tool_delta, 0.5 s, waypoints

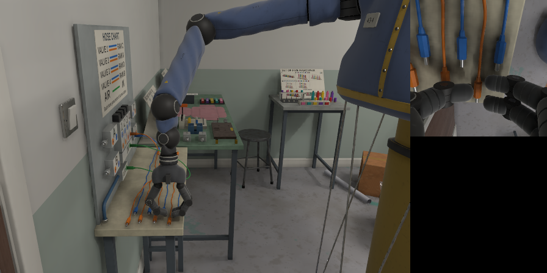R -112 585 912, 1 99 -17, 100 -1 4, 13, tips 0 -18 159, 15 17 160, -15 17 160. Base. Camera 606, 0 32 95, 100 -1 0

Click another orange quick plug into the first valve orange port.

R500499512500500501501t500500499i500500500m500500500 B500500500
